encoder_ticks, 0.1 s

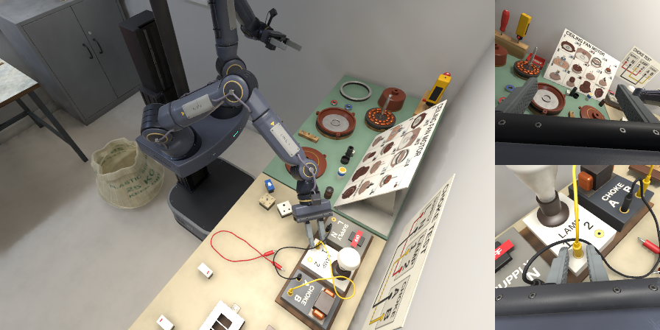R joints -37 72 -45 73 -45 30 99, 697 -187 60, 58 -52 -63, -66 -75 0, 24. L joints 55 -16 -42 139 70 89 60, 237 388 282, 99 -13 -7, -9 -90 43, 110. Torso joints 455. Base. Camera 750 -560 876, -39 47 -79, 80 60 -4
1632,2866,1534,2879,1534,2385,3170,24,2669,1865,1565,3626,2839,3062,2726,110,455,0,0,2048

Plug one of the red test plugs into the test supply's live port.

1616,2856,1532,2895,1534,2388,3173,24,2669,1866,1564,3626,2839,3063,2725,110,455,0,0,2048
